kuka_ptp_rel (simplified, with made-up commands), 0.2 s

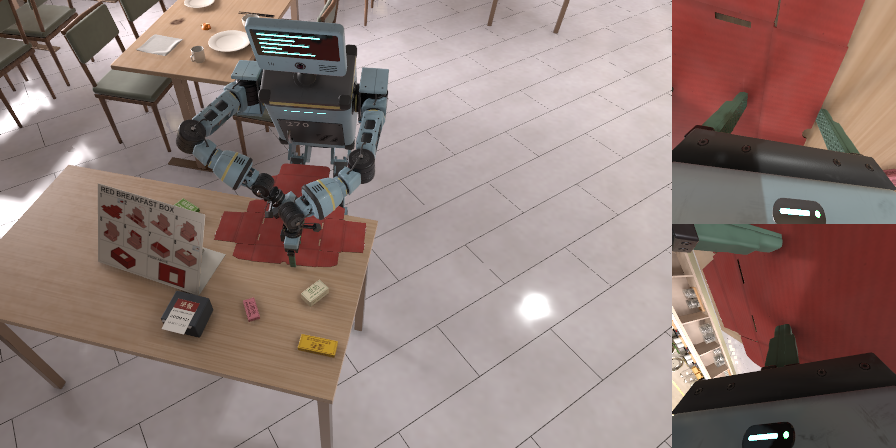R joints 121 28 -120 109 80 -21 -100, 462 12 16, 10 65 -75, 11 -76 -64, 0. L joints 110 2 -93 51 86 -82 -40, 613 21 14, -1 0 -100, 100 1 -1, 97. Torso joints 373. Base. Camera 1657 312 1410, -65 -9 -76, -13 99 0

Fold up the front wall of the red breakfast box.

R: PTP_REL {A1 0.03, A2 0.05, A3 0.06, A4 0.25, A5 -0.57, A6 -0.11, A7 0.56}
L: PTP_REL {A1 -0.05, A2 1.36, A3 -0.02, A4 3.50, A5 -0.42, A6 -0.02, A7 2.17}
L: GRIP(96.1)
